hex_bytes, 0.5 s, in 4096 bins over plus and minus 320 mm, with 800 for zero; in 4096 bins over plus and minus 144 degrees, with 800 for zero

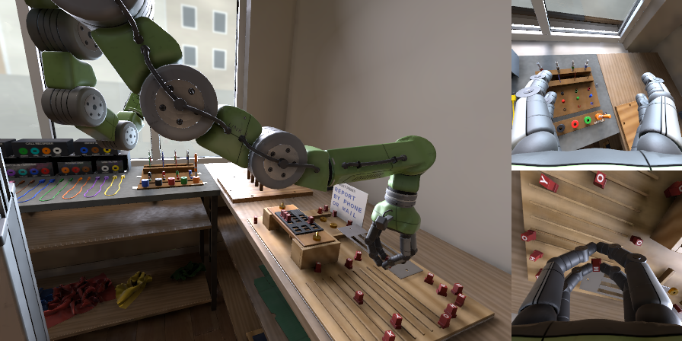R 332 346 493, 1 100 0, -66 0 75, 0, tips 18 -6 146, 18 6 146, -18 11 147, -18 -13 146. L -395 73 1199, 10 62 78, 96 -26 8, 126, tips 18 74 147, 18 -74 147, -18 -74 147, -18 74 147. Base. Camera 425, 1 27 96, 100 -5 0

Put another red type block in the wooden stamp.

8BDAE870F7FD80061BFFF8007F180380081680A80081A8098007E98068017FB803800800800000800800800800800800800800800800800800800800800
